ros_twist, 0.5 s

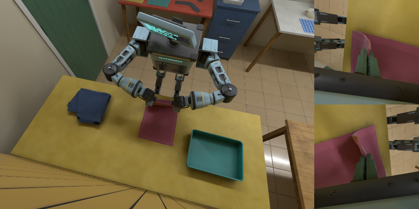R 401 -83 110, -35 0 -94, -94 0 35, 3. L 399 117 107, -37 0 -93, 93 1 -37, 3. Base. Camera 962 65 1126, -46 -9 -88, -23 97 3

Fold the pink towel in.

right_twist: {linear: {x: 0.066, y: 0.007, z: -0.067}, angular: {x: 0.00, y: 0.40, z: 0.00}}
right_gripper: {position: 0.000}
left_twist: {linear: {x: 0.066, y: 0.009, z: -0.067}, angular: {x: 0.00, y: 0.41, z: 0.00}}
left_gripper: {position: 0.000}
cmd_vel: {linear: {x: 0.000, y: 0.000}, angular: {z: 0.000}}
